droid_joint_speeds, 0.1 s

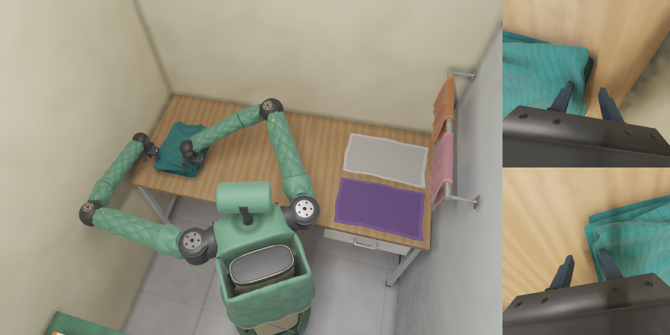R joints 101 7 -112 98 -89 72 -58, 704 177 905, 12 -7 -99, 54 84 0, 47. L joints 89 58 -98 93 88 -73 3, 850 415 902, 12 -8 -99, 54 84 0, 47. Torso joints 659. Base. Camera -567 40 2698, 54 -7 -84, -28 -96 -10

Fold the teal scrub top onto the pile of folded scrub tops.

[0.07, 0.06, 0.10, 0.03, 0.18, 0.03, -0.08, 0.57, 0.20, 0.00, -0.12, 0.04, 0.10, -0.05, 0.02, 0.57, -0.039, 0.000, 0.000, 0.00]
